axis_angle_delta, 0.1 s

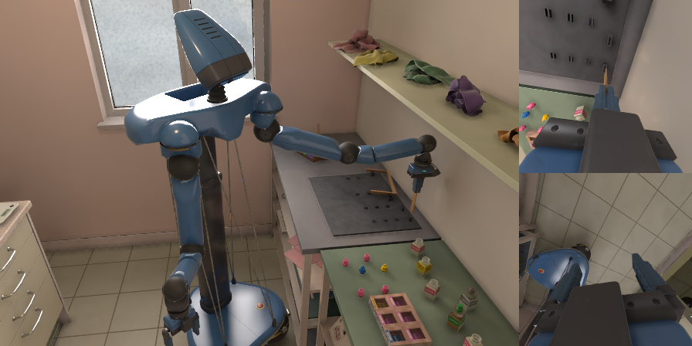R 336 -470 832, 5 -5 -100, 0 -100 5, 94. L 606 623 1036, 0 0 -100, 64 76 0, 3. Base. Camera 1109 -861 1947, -61 61 -50, 71 70 -2

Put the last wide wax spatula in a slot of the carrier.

right position: 0.0 0.0 0.7
left position: 0.0 -0.1 0.7; gripper: 0.0
base: 0.0 0.0 0.0
